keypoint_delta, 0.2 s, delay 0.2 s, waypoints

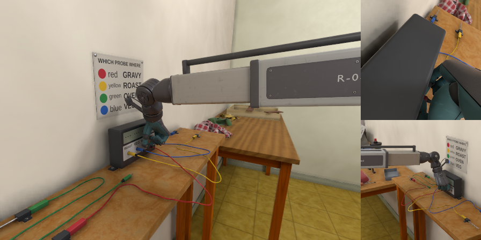R -112 258 640, -30 95 -13, 46 26 85, 0, tips 14 36 104, 19 58 103, 7 32 70, -8 29 64, -17 31 56. Base. Camera 293, 1 22 98, 100 -3 0

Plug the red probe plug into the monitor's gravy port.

R506487492495497491504502508t503491500i499510502m500501508r500501510l500501511
